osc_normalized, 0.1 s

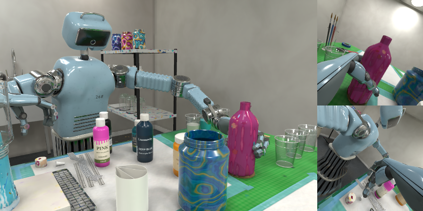R 329 -301 139, -3 15 -99, -19 97 16, 60, tips 16 51 128, 25 127 127, 6 128 127, -11 128 123, -28 131 106. L 815 123 86, 17 -90 -40, -98 -15 -8, 82, tips 17 -40 129, 25 -138 128, 6 -139 127, -11 -139 122, -27 -137 106. Camera 1138 -551 354, -69 69 -19, 71 71 0

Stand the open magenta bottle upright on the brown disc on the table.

[0.000, 0.000, 0.000, 0.000, 0.000, 0.000, -0.10, 0.000, 0.000, 0.000, 0.000, 0.000, 0.000, 0.000, 0.000, 0.000, 0.000, 0.000, 0.000, 0.000, 0.000, 0.000, 0.000, 0.000, 0.000, 0.000, 0.000, 0.000, -0.28, 0.000, 0.038, 0.000, 0.000, -0.037, -0.006, 0.000, -0.019, 0.000, 0.000, -0.013, 0.000, 0.000, 0.000, 0.000]
